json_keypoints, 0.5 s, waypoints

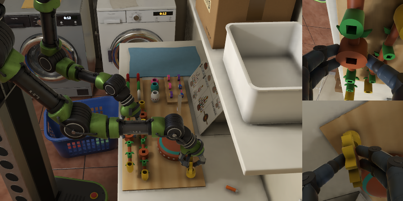R 704 -97 101, 2 16 -99, -99 13 0, 11, tips 0 -15 145, 12 12 147, -12 16 147. L 418 43 71, 1 -43 -90, 98 19 -8, 31, tips 0 23 144, 12 -25 146, -12 -25 147. Base. Camera 707 -1022 1233, -13 74 -66, 99 17 0
{"right": {"points": [701.0, -115.9, 219.2, 719.5, -99.0, 100.7, 688.3, -95.1, 100.6], "thumb": [0.0, -14.6, 145.1], "index": [11.5, 12.3, 146.7], "middle": [-11.5, 15.7, 146.9]}, "left": {"points": [416.6, 94.7, 179.2, 443.0, 47.9, 68.9, 392.9, 38.1, 72.9], "thumb": [0.0, 23.5, 144.5], "index": [11.5, -25.0, 146.2], "middle": [-11.5, -24.7, 146.6]}, "base": [0.0, 0.0, 0.000]}

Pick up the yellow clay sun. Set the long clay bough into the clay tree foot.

{"right": {"points": [665.0, -231.4, 269.1, 682.7, -218.2, 150.7, 664.5, -209.8, 150.6], "thumb": [0.0, 5.4, 136.1], "index": [11.5, -4.7, 138.7], "middle": [-11.5, -3.4, 138.9]}, "left": {"points": [467.7, 93.5, 309.2, 487.0, 45.3, 199.5, 450.9, 38.3, 202.4], "thumb": [0.0, 3.4, 136.4], "index": [11.5, -9.1, 141.4], "middle": [-11.5, -6.7, 141.4]}, "base": [-0.1, 0.0, 0.000]}
